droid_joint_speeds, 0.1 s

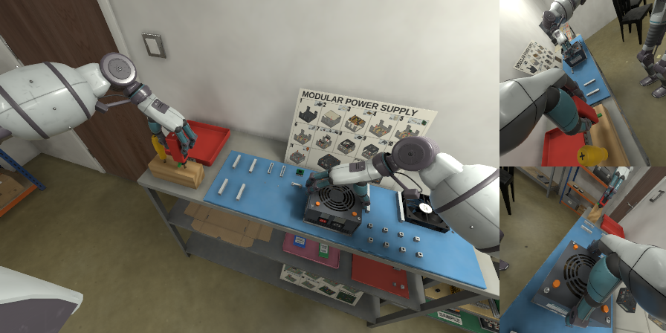R joints 54 50 -50 108 87 -68 -43, 578 -149 938, 0 2 -100, 8 100 2, 119, tips 22 -25 145, 31 142 146, 5 140 148. L joints 64 71 -53 101 110 -74 -68, 583 380 1034, 4 1 -100, -3 100 1, 39, tips 20 -26 153, 30 -85 155, 6 -86 155. Torso joints 541. Base. Head 14 48. Camera 140 20 1518, 64 16 -75, 25 -97 0

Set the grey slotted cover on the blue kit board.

[0.02, -0.01, 0.01, -0.03, 0.02, -0.02, -0.02, 0.00, 0.000, 0.000, 0.000, 0.000, 0.000, 0.000, 0.000, 0.000, 0.000, 0.00, 0.00, 0.00, 0.00, 0.00, 0.00, 0.00, 0.67, 0.000, 0.000, 0.000, 0.000, 0.000, 0.000, 0.000, 0.000, 0.000, 0.000, 0.000, 0.000, 0.00, 0.00, 0.00]
